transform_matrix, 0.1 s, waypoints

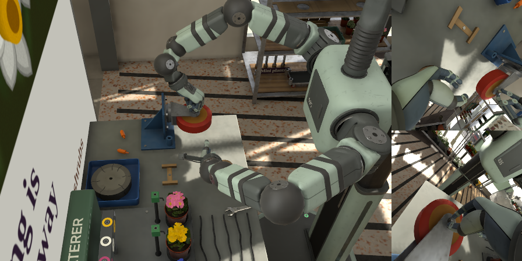R 472 -166 120, 1 -1 -100, -94 33 -1, 2, tips 12 29 104, 13 50 105, 6 37 55, -8 34 49. L 439 -6 107, -5 -100 -1, 2 -1 100, 24, tips 13 -22 103, 20 -58 105, 5 -59 104, -8 -34 55. Base. Camera 524 860 1082, -4 -69 -72, -100 4 2
right matrix: -0.330 -0.944 0.008 0.472 -0.944 0.330 -0.006 -0.166 0.003 -0.010 -1.000 0.120; gripper: 0.002; thumb: 0.012 0.029 0.104; index: 0.013 0.050 0.105; middle: 0.006 0.037 0.055; ring: -0.008 0.034 0.049
left matrix: 0.998 0.017 -0.055 0.439 -0.054 -0.008 -0.998 -0.006 -0.018 1.000 -0.007 0.107; gripper: 0.024; thumb: 0.013 -0.022 0.103; index: 0.020 -0.058 0.105; middle: 0.005 -0.059 0.104; ring: -0.008 -0.034 0.055
base: 0.000 0.000 0.000

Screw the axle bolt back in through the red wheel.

right matrix: -0.847 -0.532 0.011 0.471 -0.532 0.847 -0.007 -0.166 -0.005 -0.011 -1.000 0.119; gripper: 0.000; thumb: 0.014 0.042 0.099; index: 0.015 0.038 0.100; middle: 0.006 0.038 0.052
left matrix: 0.998 0.018 -0.053 0.399 -0.053 -0.010 -0.999 0.061 -0.018 1.000 -0.009 0.104; gripper: 0.015; thumb: 0.014 -0.032 0.101; index: 0.019 -0.053 0.103; middle: 0.005 -0.053 0.103; ring: -0.008 -0.034 0.054
